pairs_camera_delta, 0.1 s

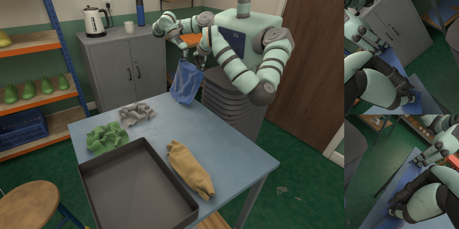R 65 -296 1019, 15 73 66, 52 51 -68, 0, tips 13 31 105, 18 41 105, 2 41 105. L 137 -226 928, 15 73 66, 52 51 -68, 0, tips 13 -29 105, 18 -40 105, 6 -40 106. Base. Camera 576, -1 -80 -60

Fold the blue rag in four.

R: position x=+4 y=-29 z=-11 rotation rx=+0.2 ry=+0.1 rz=-0.4 thumb thumb_x=+3 thumb_y=+29 thumb_z=-14 index index_x=-3 index_y=-19 index_z=-10 middle middle_x=+2 middle_y=-9 middle_z=-5 | L: position x=+5 y=-30 z=-12 rotation rx=+0.2 ry=+0.1 rz=-0.2 grip=+1 thumb thumb_x=+3 thumb_y=-23 thumb_z=-9 index index_x=-2 index_y=+14 index_z=-7 middle middle_x=-1 middle_y=+9 middle_z=-5 | base forward=+0 left=+0 turn_left=+0.0
